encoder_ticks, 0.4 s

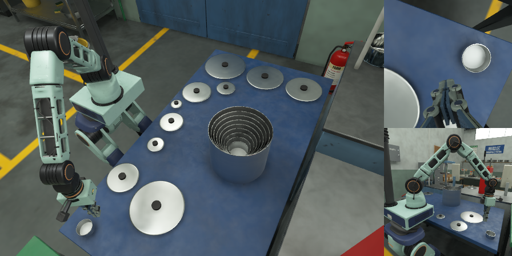R joints 51 37 -6 99 5 44 -4, 322 -422 103, 0 -1 -100, -82 -57 0, 0. Torso joints 330. Base. Camera 866 -507 971, -39 51 -77, 85 51 -9
2626,2470,1980,3176,2106,2544,2001,0,330,0,0,2048

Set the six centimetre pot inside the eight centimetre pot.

2693,2540,1961,3099,2130,2552,1990,0,330,0,0,2048
